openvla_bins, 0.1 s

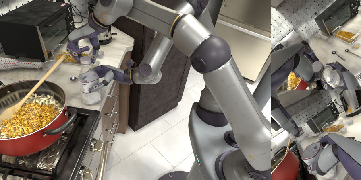R -185 -25 787, -84 53 -16, -49 -58 65, 61, tips 17 14 137, 26 91 138, 6 91 138, -15 91 134. L -179 -114 719, -6 76 65, 97 19 -14, 33, tips 17 -26 136, 25 -75 138, 6 -75 137, -11 -28 71. Camera 579, 6 -77 -64

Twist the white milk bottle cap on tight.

128 128 128 128 128 128 110 128 130 128 128 127 128 128 128 128 128 128 128 128 128 128 128 128 128 44 128 128 128 128 128 128 128 128 128 128 128 128
